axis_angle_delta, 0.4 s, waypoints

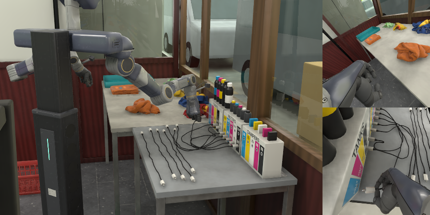R 629 -371 39, 54 -8 -84, -81 -34 -48, 0, tips 13 38 106, 19 52 108, 6 46 62, -10 44 56, -22 42 50. L 451 267 195, 11 -23 -97, -91 -42 0, 7, tips 18 -31 106, 18 -63 108, 7 -44 74, -10 -40 66, -21 -40 59. Base. Camera -1259 -1146 692, 84 46 -28, 48 -88 0

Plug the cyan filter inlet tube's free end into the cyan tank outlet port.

right position: 0.7 -0.7 -0.5; rotation: 0.49 0.11 -0.87 12.2; gripper: 0.1; thumb: 0.7 1.3 -0.8; index: 0.3 -1.2 -0.8; middle: 0.0 0.0 -0.1; ring: 0.0 0.0 0.0; little: 0.0 0.0 0.0
left position: 0.0 0.0 0.0; gripper: 0.7; thumb: 0.0 0.1 0.0; index: 0.0 0.0 0.1; middle: 0.0 0.0 -0.1; ring: 0.0 0.0 0.0; little: 0.0 0.0 0.0
base: 0.0 0.0 0.0
